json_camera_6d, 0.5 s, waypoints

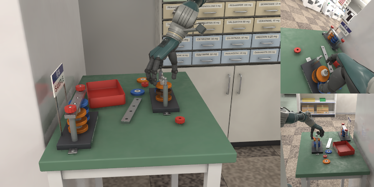R 82 -53 967, 4 93 37, -85 23 -48, 72, tips 15 3 124, 24 90 125, 6 91 125, -10 40 66, -21 39 60. Camera 406, -3 -93 -37
{"arm": {"position": [0.082, -0.053, 0.967], "rotation": [0.527, 0.294, -0.797, -0.849, 0.230, -0.476], "gripper": 0.072, "thumb": [0.015, 0.003, 0.124], "index": [0.024, 0.090, 0.125], "middle": [0.006, 0.091, 0.125], "ring": [-0.010, 0.040, 0.066], "little": [-0.021, 0.039, 0.060]}}

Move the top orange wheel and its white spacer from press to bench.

{"arm": {"position": [0.081, -0.041, 0.970], "rotation": [0.529, 0.294, -0.796, -0.847, 0.231, -0.478], "gripper": 0.060, "thumb": [0.015, 0.009, 0.124], "index": [0.024, 0.084, 0.125], "middle": [0.006, 0.085, 0.125], "ring": [-0.010, 0.040, 0.065], "little": [-0.021, 0.039, 0.060]}}
